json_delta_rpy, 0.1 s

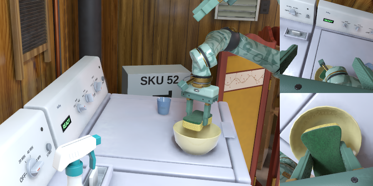R 481 52 110, 1 -1 -100, 87 -50 1, 49. L 509 123 460, 69 0 -73, 0 -100 0, 110. Camera 546 1168 571, 11 -94 -32, -99 -12 3

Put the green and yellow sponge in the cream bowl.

{"right": {"grip": 0.43}}
